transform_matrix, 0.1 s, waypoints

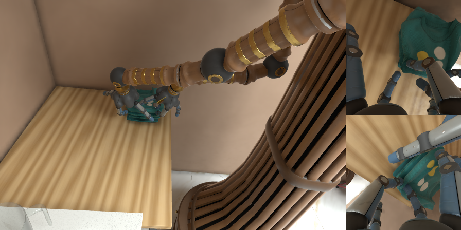R 506 -237 85, 37 -22 -90, 21 -93 31, 5, tips 0 -13 178, 116 0 177, 0 12 176, -116 0 177. L 659 -213 92, 0 -44 -90, -36 -84 41, 29, tips 0 25 179, 144 0 159, 0 -24 179, -144 0 159. Camera 415 692 827, 1 -77 -63, -99 -10 12
right matrix: 0.906 0.206 0.369 0.506 0.301 -0.928 -0.221 -0.237 0.297 0.311 -0.903 0.085; gripper: 0.005; thumb: 0.000 -0.013 0.178; index: 0.116 0.000 0.177; middle: 0.000 0.012 0.176; ring: -0.116 0.000 0.177
left matrix: 0.933 -0.359 0.002 0.659 -0.321 -0.837 -0.444 -0.213 0.161 0.413 -0.896 0.092; gripper: 0.029; thumb: 0.000 0.025 0.179; index: 0.144 0.000 0.159; middle: 0.000 -0.024 0.179; ring: -0.144 0.000 0.159

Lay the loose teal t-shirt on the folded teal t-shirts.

right matrix: 0.905 0.207 0.371 0.506 0.305 -0.924 -0.229 -0.237 0.296 0.321 -0.900 0.085; gripper: 0.000; thumb: 0.000 -0.010 0.175; index: 0.122 0.000 0.174; middle: -0.001 0.007 0.174; ring: -0.121 0.000 0.174
left matrix: 0.933 -0.359 0.002 0.664 -0.321 -0.837 -0.443 -0.209 0.161 0.413 -0.896 0.098; gripper: 0.030; index: 0.146 0.000 0.157; middle: 0.000 -0.024 0.178; ring: -0.146 0.000 0.158
